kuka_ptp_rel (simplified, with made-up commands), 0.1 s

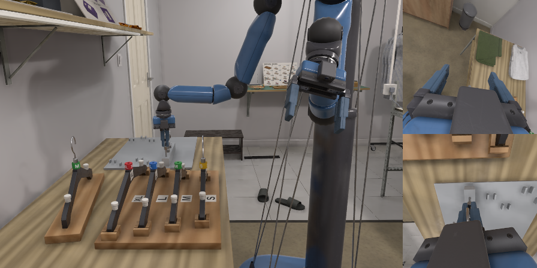R joints 11 15 79 0 -94 -93, 517 -303 112, 0 0 -100, 99 -14 0, 8. L joints 52 0 140 0 -100 25, 335 539 377, 40 50 -77, 91 -31 27, 94. Torso joints 828. Base. Camera 731 1122 528, -25 -93 -25, -96 26 -2

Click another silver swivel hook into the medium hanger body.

R: PTP_REL {A1 -0.40, A2 -0.11, A3 2.27, A4 -0.01, A5 -2.08, A6 0.90}
R: GRIP(0.2)
